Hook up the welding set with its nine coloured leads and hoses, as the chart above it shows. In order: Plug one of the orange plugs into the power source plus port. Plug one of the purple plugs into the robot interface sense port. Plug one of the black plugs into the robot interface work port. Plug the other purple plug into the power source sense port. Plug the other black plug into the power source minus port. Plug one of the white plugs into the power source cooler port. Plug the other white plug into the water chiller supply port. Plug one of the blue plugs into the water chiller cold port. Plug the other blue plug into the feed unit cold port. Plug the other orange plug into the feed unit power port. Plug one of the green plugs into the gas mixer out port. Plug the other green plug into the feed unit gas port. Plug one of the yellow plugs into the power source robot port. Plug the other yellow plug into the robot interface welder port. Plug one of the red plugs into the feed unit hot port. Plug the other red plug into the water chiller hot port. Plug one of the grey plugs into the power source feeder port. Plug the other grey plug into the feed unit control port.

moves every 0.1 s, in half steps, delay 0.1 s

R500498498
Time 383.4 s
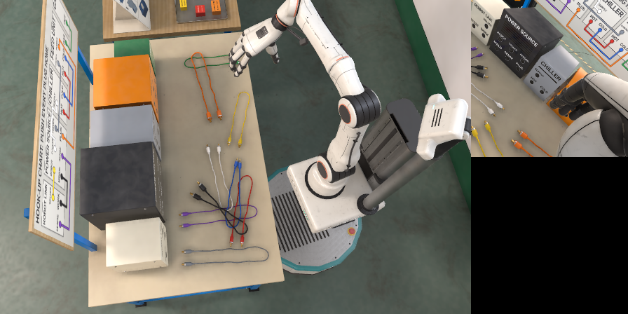C568 R529821478500600500406500466136t521485675i530648677m506649678r482650673l460647646e600762400

Ri499500500m500498500
R500500498i497500500m500473498r500485502l500497502
Ri494500500m501437479r501441491l502469509
Ri493500499m502422446r502416458l509424494
Rm503444439r503429424l511413454
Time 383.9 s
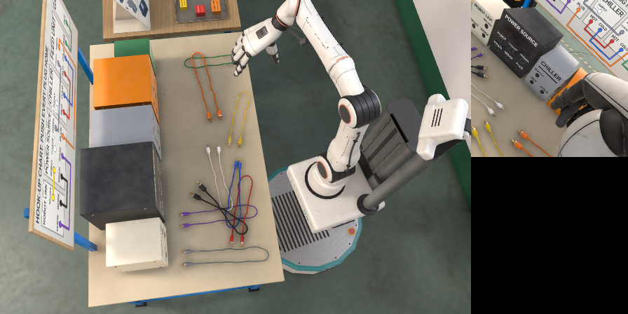C568 R529821478500600500406500466119t521485675i525648677m506601667r483609671l461627654e600762400

Rm502477456r501467433l506445432
Rm501495483r501494465l502484452
Rm500498491r501500492l499503479
Rm500500493r501500498l501502495
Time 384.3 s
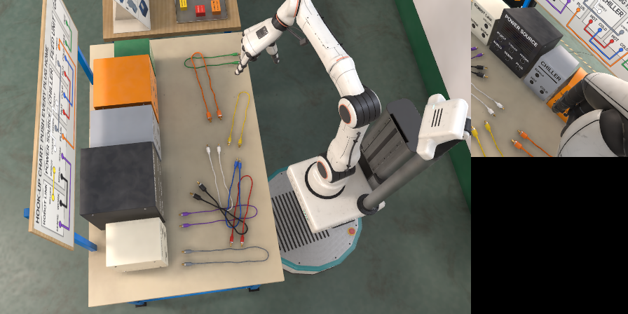C568 R529821478500600500406500466097t521484675i522643678m509562612r485557596l469554592e600762400

R500494498m500500495l501501496
R500480498l501500498e500482500
R500464500l500500498e500464500
R500450500e500456500
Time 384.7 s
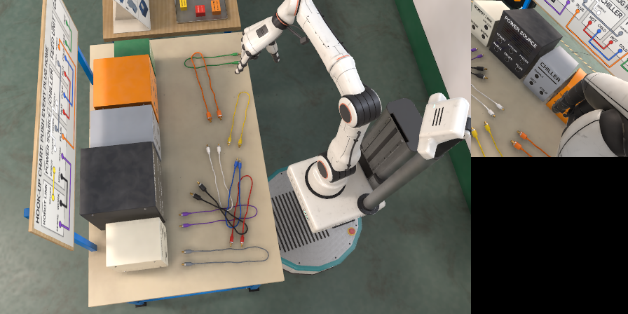C568 R529818478500600500406500466097t521484675i522643678m509562606r486557594l470556586e600761400

R500448498e500458500
R500452498e500458500
R500460498l501500500e500458500
R500472498e500458500
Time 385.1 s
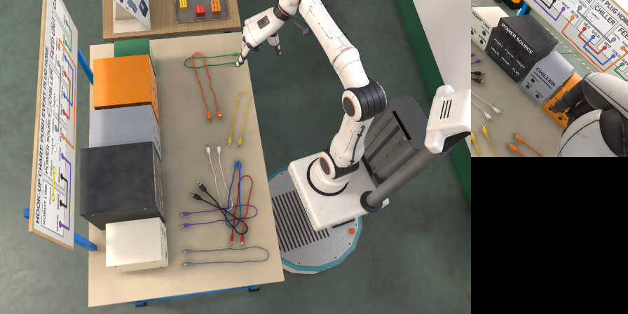C568 R529808478500600500406500466097t521484675i522643678m509562606r486557594l469556585e600752400

R500486498e500474500
hold
hold
hold
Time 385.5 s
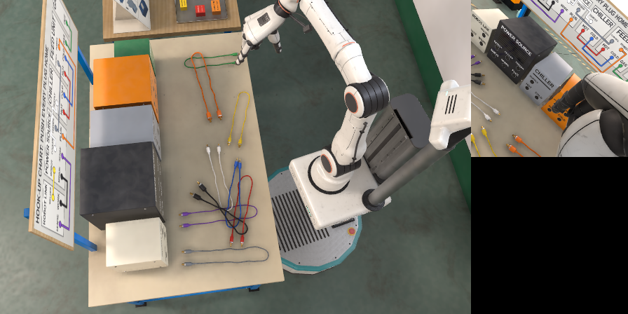C568 R529805478500600500406500466097t521484675i522643678m509562606r486557594l470556585e600746400

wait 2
R500500498
R500504500500502498500
R500508502
R499514504501504496500
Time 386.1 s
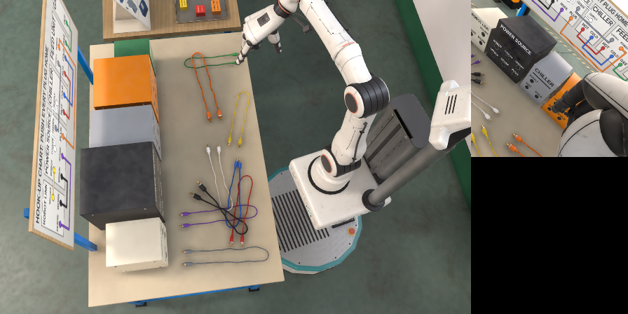C568 R530806478501600500406501467097t521484675i522643678m509562606r486557594l470556585e600746400

R498518508501504494500
R498522510504506493500
R500526512504508491500
R499532514504508491500
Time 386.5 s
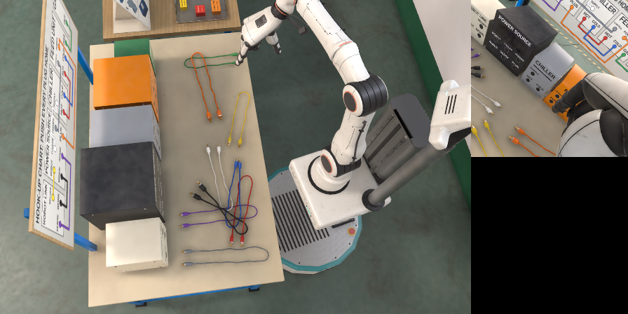C568 R530810481506600501405506471097t521484675i522643678m509562606r486557594l470556585e599746401

R499536516504508491500
R498540518506510489500
R498542520509512487500
R496544522509512487500
